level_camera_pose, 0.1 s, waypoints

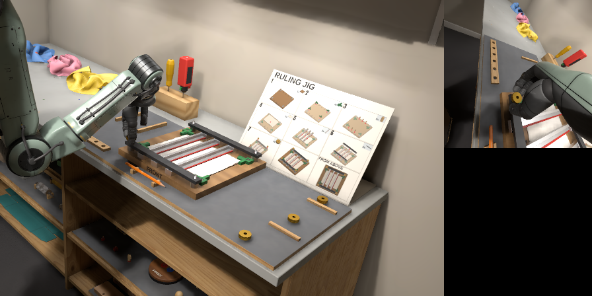R -203 566 1237, 0 100 -1, -25 1 97, 31, tips 20 31 149, 31 81 150, 9 81 150, -13 49 79. Base. Camera 1406, 5 42 91, 99 -12 0
R449642559500600499475501597031t500500500i500500500m500500500r500500500 B500500500

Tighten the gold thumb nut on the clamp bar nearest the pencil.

R449642559500600499481501598021t500505500i500494500m500494500r500500501 B501500500
